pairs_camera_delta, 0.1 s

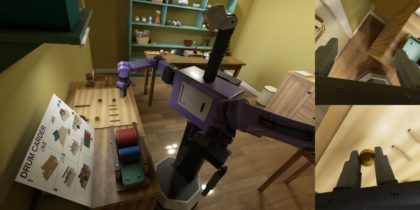R -248 -70 1115, -15 80 58, -40 49 -77, 26. L 95 201 437, -48 85 21, -66 -51 55, 94. Base. Camera 698, 13 -80 -58

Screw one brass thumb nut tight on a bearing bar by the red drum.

R: position x=-10 y=+8 z=-49 rotation rx=+1.3 ry=-10.6 rz=-1.5 grip=-8 | L: position x=+0 y=+0 z=+0 rotation rx=+0.1 ry=+0.0 rz=+0.0 | base forward=+0 left=+0 turn_left=+0.0
